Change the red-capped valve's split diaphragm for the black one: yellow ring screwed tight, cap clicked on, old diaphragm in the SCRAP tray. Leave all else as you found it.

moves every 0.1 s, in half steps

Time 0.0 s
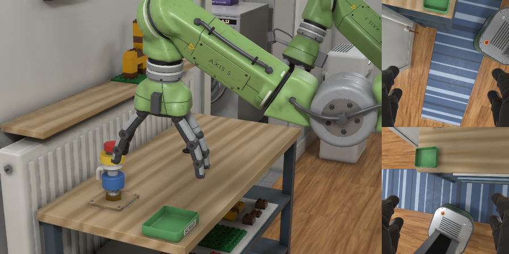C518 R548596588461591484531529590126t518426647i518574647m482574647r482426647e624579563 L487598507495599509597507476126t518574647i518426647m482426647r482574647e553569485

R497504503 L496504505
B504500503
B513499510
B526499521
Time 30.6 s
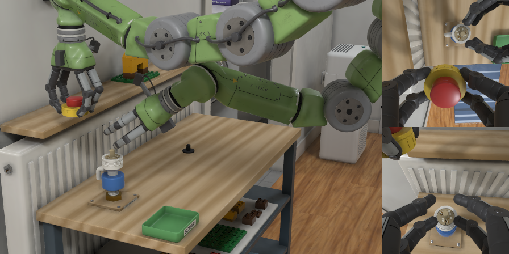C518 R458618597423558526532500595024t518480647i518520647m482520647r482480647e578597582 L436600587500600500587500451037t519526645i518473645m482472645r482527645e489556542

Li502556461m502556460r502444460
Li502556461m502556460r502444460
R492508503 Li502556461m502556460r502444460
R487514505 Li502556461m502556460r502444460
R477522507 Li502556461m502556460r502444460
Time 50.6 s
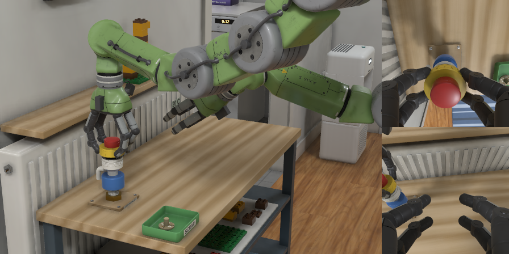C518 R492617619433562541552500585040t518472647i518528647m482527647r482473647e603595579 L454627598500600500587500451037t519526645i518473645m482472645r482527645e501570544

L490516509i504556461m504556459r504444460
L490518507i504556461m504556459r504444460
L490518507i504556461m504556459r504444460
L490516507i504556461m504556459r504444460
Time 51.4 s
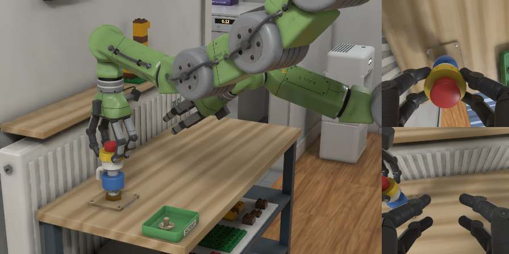C518 R492617619433562541552500585040t518472647i518528647m482527647r482473647e603595580 L454630598499600501570501428038t519526645i518473645m482472645r482527645e502570544

L490508507498600499500i504556461m504556458r504444460
L490508507497608501500i504556461m504556458r504444460
L490508507497610501500i504556461m504556459r504444460
L490508509497610501500i504556461m504556459r504444460
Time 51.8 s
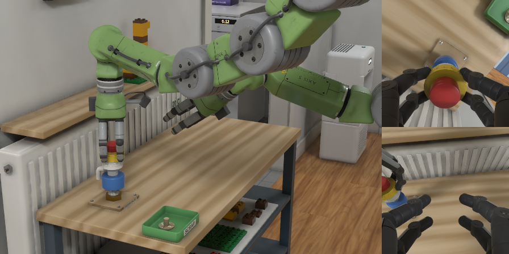C518 R492617619433562541552500585040t518472647i518528647m482527647r482473647e603595579 L454630598499600500510500401038t519526645i518473645m482472645r482527645e502570544

L490508509498610499500i504556461m504556458r504444459e522514486
Re535500496 L490508509500608500500i504556461m504556458r504444459e525514483
L490508509499608502500i504556461m504556458r504444459
L491508509499610502500i504556461m504556459r504444460
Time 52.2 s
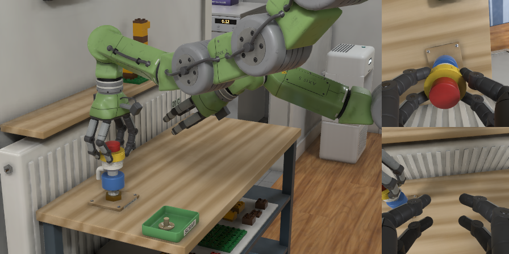C518 R492617619433562541552500585040t518472647i518528647m482527647r482473647e603596580 L454630598499600500430500428038t519526645i518473645m482472645r482527645e501568544

L491508509497610501500i504556461m504556459r504444460
L491508509497610501500i504556462m504556459r504444460
L491508509499608502500i504556462m504556459r504444460
L491508509500608500500i504556462m504556459r504444460
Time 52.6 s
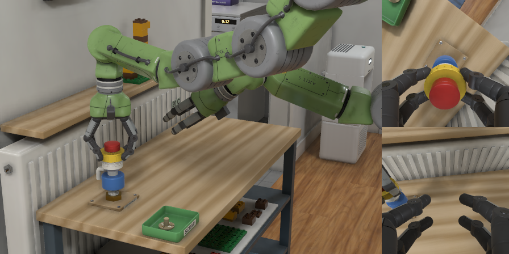C518 R492617619433562541552500585040t518472647i518528647m482527647r482473647e603596580 L454630598500600500401500489038t519526645i518473645m482472645r482527645e501566544

L491508509499610502500i505556462m504556459r504444460
L491508509499610502500i505556462m504556459r504444460
L492508508499608502500i505556462m504556459r504444460
L492508508500608500500i505556462m504556459r504444460
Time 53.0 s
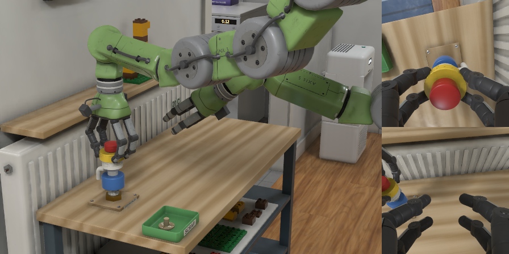C518 R492617619433562541552500585040t518472647i518528647m482527647r482473647e603596580 L454630598499600500428499569038t519526645i518473645m482473645r482527645e501565544

L492508508500610500500i505556462m504556459r504444460
L492508508500610500500i505556462m504556459r504444460
L492508508499610502500i505556462m504556459r504444460
L492508508499608502500i505556462m504556459r504444460
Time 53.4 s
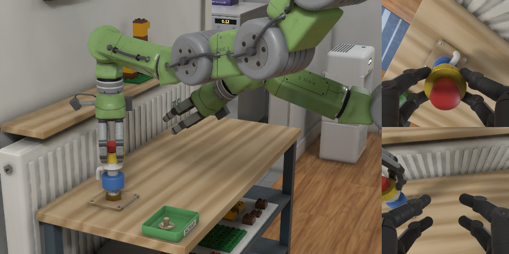C518 R492617619433562541552500585040t518472647i518528647m482527647r482473647e603596580 L454631598499600500498500600038t519526645i518473645m482472645r482527645e501563544

L492508508500608500500i505556462m504556459r504444460
L492508508498608499500i505556461m504556459r505444460
L492508508498610499500i505556461m504556459r505444460
L492508508500608500500i505556461m504556459r505444460
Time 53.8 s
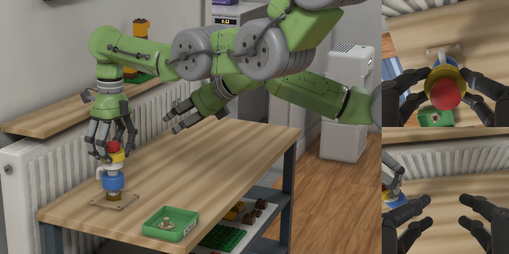C518 R492617619433562541552500585040t518472647i518528647m482527647r482473647e603596580 L454631598499600500568501573038t519526645i518473645m482472645r482527645e501561545

L492508508500608500500i505556461m504556459r505444460
L492508508498610499500i505556461m504556459r505444460
L492508508498600499500i505556461m505556459r505444460
L490508507500560500500i505556461m505556459r505444460
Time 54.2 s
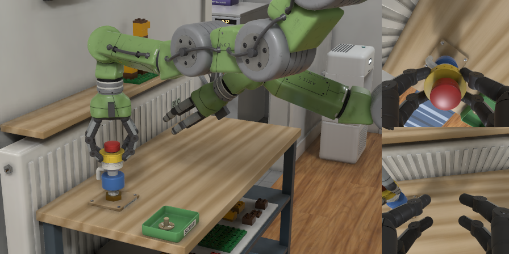C518 R492617619433562541552500585040t518472647i518528647m482527647r482473647e603596580 L454631598499600500600501510038t519526645i518473645m482472645r482527645e501559545

L490508507500524500500i505556461m505556459r505444460
Li505556461m505556459r505444460
Li505556461m505556459r505444460
Lt499470487i502544477m502545475r502455476
Lt500491497i502515496m502515496r502485496
L492508508500498500500t500501500i500500501m500500501r500500501
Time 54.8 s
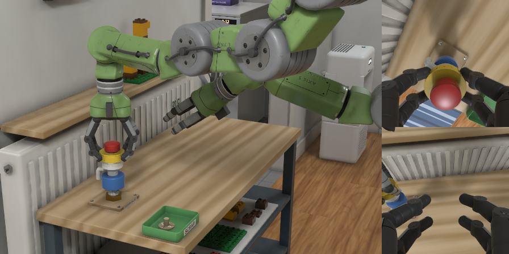C518 R492617619433562541552500585040t518472647i518528647m482527647r482473647e603596580 L454631598499600501600501505040t519527645i518472646m482472646r482528645e501559545

Lt500501500i500499500m500499500r500501500
L492510508498496499500t500501500i500499500m500499500r500501500
L490510507498494499500t500502500i500499500m500499500r500501500
L490510509500482500500t499506500i500494500m500495500r500506500
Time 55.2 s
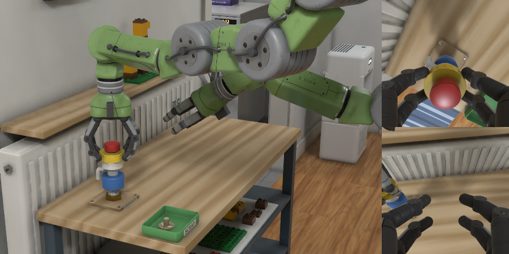C518 R492617619433562541552500585040t518472647i518528647m482527647r482473647e603596580 L454631598499600500600501510045t519530645i518469646m482469646r482530646e501559545

L490510509500444500500t499509501i500493500m500493500r500508500e527520479
L490510507501406498500i500492500r500508500e527522479
L490508509501388498500t500503501i500496500m500497500r500504500
L490508509500386500500r500501501
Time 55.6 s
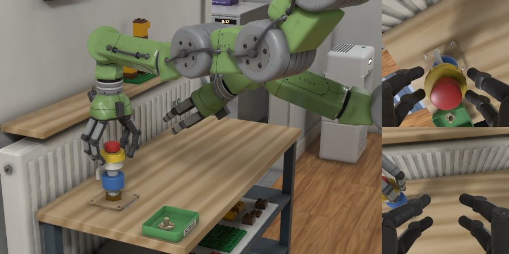C518 R492617619433562541552500585040t518472647i518528647m482527647r482473647e603596580 L454631598500600500580500561060t518538646i518462646m482463646r482538646e501560545

L491506509500386500500i500501501
L491508509500386500500
L490510507500384500500
L490508509500386500500
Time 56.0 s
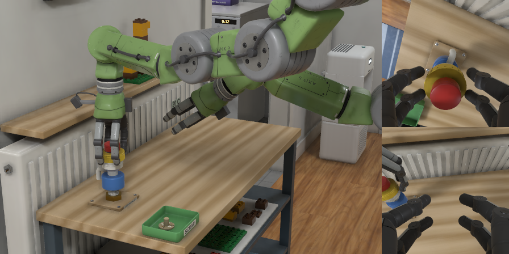C518 R492617619433562541552500585040t518472647i518528647m482527647r482473647e603596580 L454631598499600500509500600059t519537646i518463647m482463646r482538647e501563544

L490508507500386500500
L491508509500386500500
L492510508500384500500
L490508509500384500500
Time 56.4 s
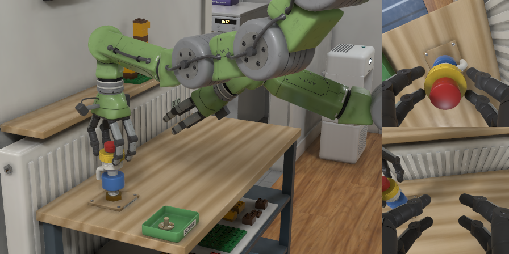C518 R492617619433562541552500585040t518472647i518528647m482527647r482473647e603596580 L454630598499600500426499567059t519537646i518463647m482463646r482538647e501565544

L490508507501386498500
L492510508501386498500
L490510507500386500500
L490508509500384500500
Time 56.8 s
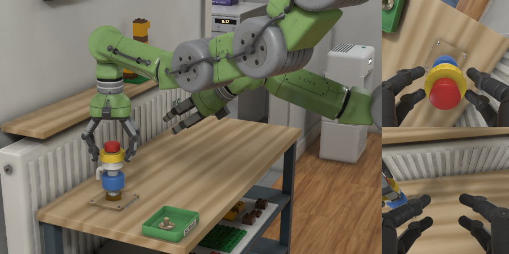C518 R492617619433562541552500585040t518472647i518528647m482527647r482473647e603596580 L454631598499600500400499501059t519537646i518463647m482463646r482538647e501567544

L492508508500384500500
L492508508500386500500
L490508507500386500500
L490508507501386498500
